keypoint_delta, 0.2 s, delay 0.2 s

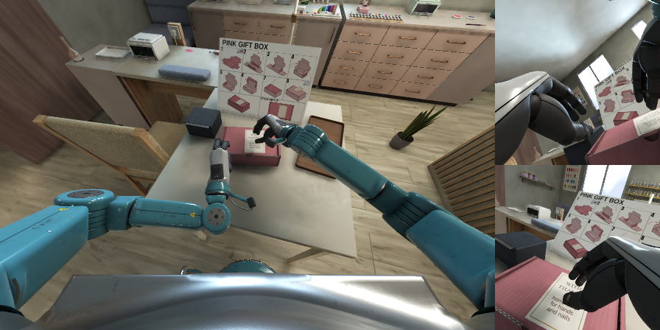R 35 436 426, -55 80 23, -2 -28 96, 20, tips 12 27 125, 21 63 125, 4 62 126. L -66 415 337, 6 50 86, 18 85 -50, 16, tips 16 -31 125, 21 -62 125, 4 -62 125. Base. Head 0 56. Camera 1321, 0 83 56, 100 0 0

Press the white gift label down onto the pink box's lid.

R499500483499498508500499499t503504499i500501500m500499500 L444477504500500501500500501t499500500i500500500m500500500 B500500500 E500500
